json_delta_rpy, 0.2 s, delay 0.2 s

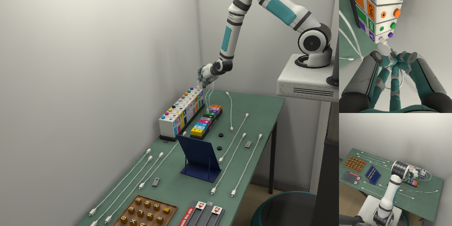R 659 -129 1038, 72 -44 -54, 29 -51 81, 5, tips 0 -9 142, 14 -3 147, 10 8 143, -6 6 144, -9 -4 152. Base. Camera -80 1467 1775, 46 -75 -48, -87 -48 -10

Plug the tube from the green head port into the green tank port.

{"arm": {"position": {"x": 10.3, "y": -2.0, "z": -18.0}, "rotation": {"roll": -4.4, "pitch": 2.9, "yaw": 5.6}, "grip": 0.00}}
